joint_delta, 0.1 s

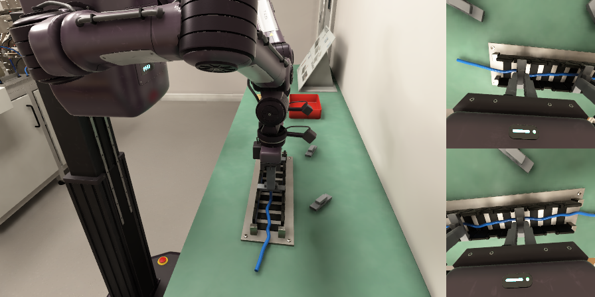R joints 97 15 -118 99 -63 2 -6, 426 -34 61, 0 0 -100, 0 -100 0, 13. L joints 103 25 -126 107 -58 3 -11, 426 110 61, 0 0 -100, 1 -100 0, 13. Torso joints 806. Base. Camera 453 -666 524, -20 85 -49, 98 20 -6

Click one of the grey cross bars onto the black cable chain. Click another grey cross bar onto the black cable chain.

R483492489477511493487487 L480492492477512495487487 T499 B500500500
